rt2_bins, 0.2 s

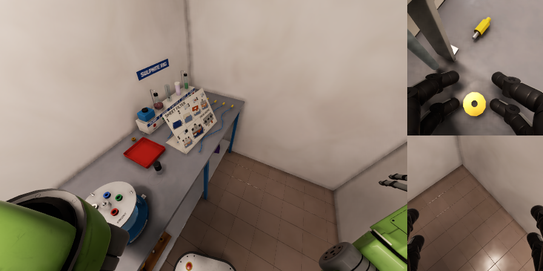R 424 -611 1120, 33 -47 -82, -82 -57 0, 126, tips 18 -74 147, 18 74 147, -18 74 147, -18 -74 147. L -80 740 856, -59 -10 -80, -17 98 0, 37, tips 18 27 147, 18 -27 147, -18 -27 147, -18 27 146. Base. Camera 111 18 1581, 69 15 -70, 21 -98 0

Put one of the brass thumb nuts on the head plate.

0 128 128 128 128 128 128 0 128 128 128 128 128 128 128 128 128 128 128 128 128 128 123 128 128 128 179 128 128 128 128 128 128 128 128 128 128 128 128 128 128 128
